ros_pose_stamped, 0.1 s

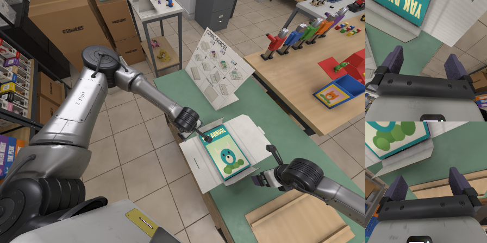R 406 -266 959, 0 -1 -100, 73 -69 1, 94. L 424 110 955, 19 -7 -98, -93 31 -20, 94. Base. Camera 213 32 1527, 37 22 -90, 52 -86 0
right_pose: {position: {x: 0.4063, y: -0.2665, z: 0.9590}, orientation: {x: 0.918, y: 0.396, z: -0.002, w: 0.006}}
right_gripper: {position: 0.0940}
left_pose: {position: {x: 0.4236, y: 0.1098, z: 0.9550}, orientation: {x: -0.583, y: 0.806, z: -0.084, w: 0.055}}
left_gripper: {position: 0.0940}
base: {forward: 0.0000, left: 0.0000, turn_left: 0.000}

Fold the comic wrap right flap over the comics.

right_pose: {position: {x: 0.4105, y: -0.2734, z: 0.9590}, orientation: {x: 0.884, y: 0.467, z: -0.003, w: 0.002}}
left_pose: {position: {x: 0.4082, y: 0.1160, z: 0.9460}, orientation: {x: -0.535, y: 0.837, z: -0.092, w: 0.058}}
base: {forward: -0.0001, left: 0.0003, turn_left: 0.000}
